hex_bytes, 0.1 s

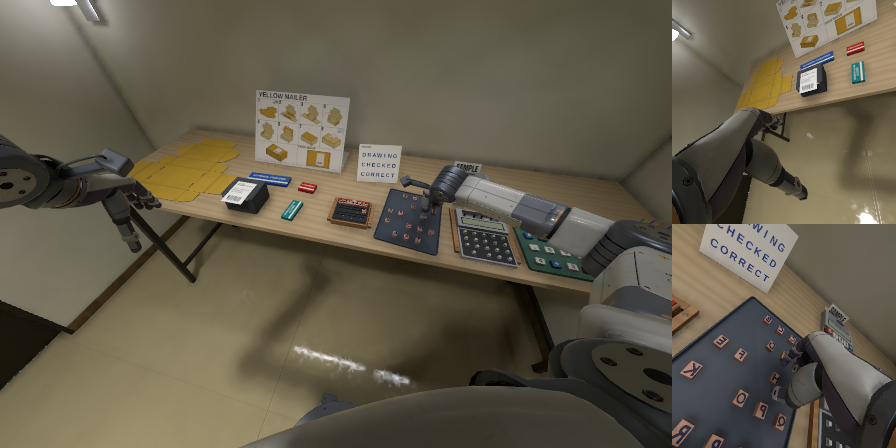R 298 531 558, 0 100 0, 31 0 95, 20, tips 15 23 124, 15 71 126, 7 44 74, -10 40 66, -21 39 60. L -374 316 303, 0 100 0, 26 0 -96, 96, tips 15 12 123, 21 -106 124, 4 -106 125, -13 -107 122, -28 -104 102. Base. Camera 573, 0 73 69, 100 0 0

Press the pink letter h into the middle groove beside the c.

7F7803802800800800CA3800800800800800800800800800800800800800800800800800800800800800000800800800800800800800800800800800800800800800800800800
